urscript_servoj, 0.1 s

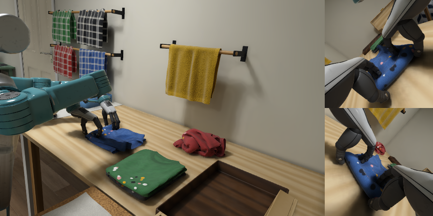R joints 119 -4 -111 94 85 -115 163, 508 -59 21, 8 -20 -98, 35 -91 21, 48, tips 15 16 124, 21 79 125, 4 80 125. L joints 98 9 -79 52 119 -65 -65, 626 -46 22, -3 -21 -98, 12 97 -21, 50, tips 15 -15 125, 21 -80 125, 4 -80 125. Torso joints 116. Base. Camera -78 -877 462, 77 57 -28, 61 -79 8
servoj([2.0759, -0.0744, -1.9434, 1.6331, 1.4814, -2.0039, 2.8403]) # right
rq_move(126) # right
set_thumb([0.015, 0.016, 0.124]) # right
set_index([0.021, 0.079, 0.125]) # right
set_middle([0.004, 0.080, 0.125]) # right
servoj([1.7049, 0.1571, -1.3785, 0.9109, 2.0739, -1.1263, -1.1366]) # left
rq_move(121) # left
set_thumb([0.015, -0.015, 0.125]) # left
set_index([0.021, -0.080, 0.125]) # left
set_middle([0.004, -0.080, 0.125]) # left
set_torso([0.116])
set_base([0.000, 0.000, 0.0000])

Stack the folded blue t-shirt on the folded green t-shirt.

servoj([2.0726, -0.0770, -1.9473, 1.6308, 1.4799, -2.0017, 2.8399]) # right
rq_move(149) # right
set_thumb([0.015, 0.024, 0.124]) # right
set_index([0.021, 0.074, 0.125]) # right
set_middle([0.004, 0.078, 0.125]) # right
servoj([1.7018, 0.1566, -1.3784, 0.9074, 2.0740, -1.1267, -1.1403]) # left
rq_move(168) # left
set_thumb([0.016, -0.029, 0.122]) # left
set_index([0.021, -0.070, 0.124]) # left
set_middle([0.004, -0.075, 0.124]) # left
